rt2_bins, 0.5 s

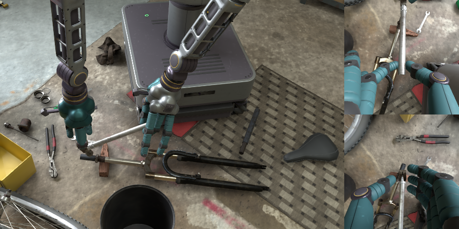R 459 -514 206, 0 -4 -100, -100 -8 0, 35, tips 0 -33 232, 37 29 234, 0 31 235, -37 30 235. L 447 -256 217, 2 -37 -93, -100 -5 0, 14, tips 0 24 231, 37 -137 228, 0 -19 234, -37 -124 232. Camera 1372 -420 1402, -62 18 -76, 20 98 7

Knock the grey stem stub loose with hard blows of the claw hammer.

0 127 132 104 141 129 128 211 128 128 128 128 128 128 128 128 128 128 128 128 128 128 128 128 128 128 255 128 128 128 128 128 128 128 128 128 128 128 128
